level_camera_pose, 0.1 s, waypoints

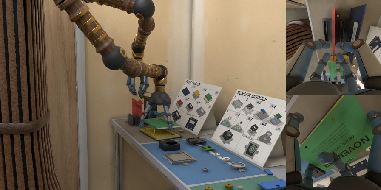R 93 458 1872, 0 100 -1, 91 1 42, 65, tips 0 -110 179, 117 0 175, 0 -25 114, -115 0 175. L -33 324 2125, -1 100 -1, 44 1 90, 32, tips 0 26 179, 26 0 179, 0 -26 179, -26 0 179. Base. Camera 525, 0 16 99, 100 0 0
R523614718500600499591501542065t500500500i500500500m500500500r500500500 L492581781499600499544501590032t500500500i500500500m500500500r500500500 B500500500

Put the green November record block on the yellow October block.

R523616718500600500591500542065i486500506r514500505 L492583781499600500544501590032t500501499i501500500m501500499r499500500
